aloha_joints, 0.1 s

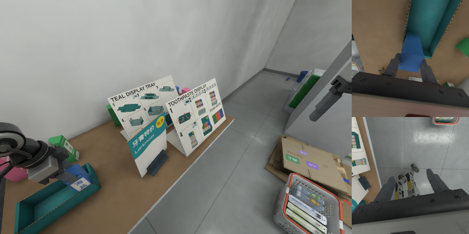R joints 126 82 -98 112 -74 113 -117, 331 -387 1168, 0 0 -100, -50 -86 0, 75. L joints 96 95 -112 128 -98 70 -13, 309 360 948, 10 -10 -99, 73 69 0, 46. Torso joints 472. Base. Head 0 40. Camera 125 0 1355, 77 0 -64, 0 -100 0
[1.677, 1.656, -1.950, 2.227, -1.718, 1.223, -0.232, 0.42, 2.191, 1.436, -1.708, 1.962, -1.299, 1.976, -2.036, 0.68, 0.472, 0.000, 0.000, 0.000, 0.000, 0.699]

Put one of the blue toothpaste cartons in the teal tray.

[1.676, 1.656, -1.950, 2.226, -1.719, 1.222, -0.237, 0.37, 2.191, 1.436, -1.708, 1.962, -1.299, 1.976, -2.036, 0.68, 0.472, 0.000, 0.000, 0.000, 0.001, 0.699]
